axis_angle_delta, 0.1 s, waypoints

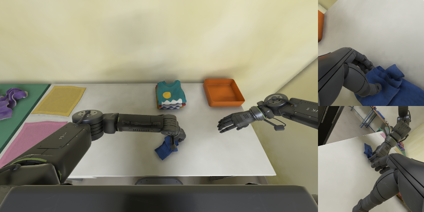R 364 -343 892, -3 17 -98, -17 97 17, 81, tips 13 -11 103, 18 89 104, 3 90 105, -10 90 102, -24 88 86. L 342 -89 797, -9 25 -96, -30 92 27, 25, tips 12 -19 104, 18 -57 105, 4 -57 105, -10 -58 102, -23 -58 92. Base. Head 0 54. Camera 126 -2 1424, 58 0 -81, 0 -100 0

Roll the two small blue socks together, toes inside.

right position: 0.0 -0.1 -0.1; rotation: -0.15 -0.20 0.97 0.5; thumb: 0.0 0.1 0.0; index: 0.0 0.0 0.0; middle: 0.0 -0.1 0.0; ring: 0.0 0.0 0.0; little: 0.0 0.0 0.1
left position: -0.1 0.5 -0.2; rotation: -0.97 -0.15 0.17 0.3; gripper: 1.3; thumb: 0.1 -0.6 0.0; index: 0.0 0.7 0.0; middle: 0.0 0.8 0.0; ring: 0.0 0.6 0.0; little: 0.0 0.8 0.0
base: 0.0 0.0 0.0
head: 0.2 -0.3
